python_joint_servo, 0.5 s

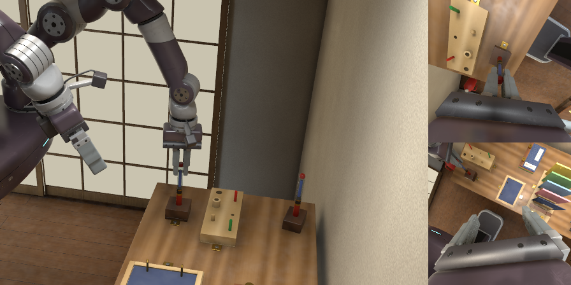R joints 0 -16 8 137 29 34 121, 340 -128 349, 34 27 -90, 61 -79 -1, 94. L joints 0 39 6 107 0 28 104, 456 186 143, 0 0 -100, -97 -24 0, 14. Torso joints 755. Base. Camera 697 -997 898, -12 87 -49, 98 17 7
right.servo_j([-0.002, -0.272, 0.137, 2.383, 0.505, 0.593, 2.105])
right.gripper.move(0.094)
left.servo_j([-0.008, 0.682, 0.104, 1.863, -0.001, 0.495, 1.822])
left.gripper.move(0.014)
torso.move(0.755)
base.move(0.000, 0.000, 0.000)

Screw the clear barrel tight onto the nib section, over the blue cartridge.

left.servo_j([-0.006, 0.669, 0.127, 1.851, -0.001, 0.494, 0.708])
left.gripper.move(0.011)
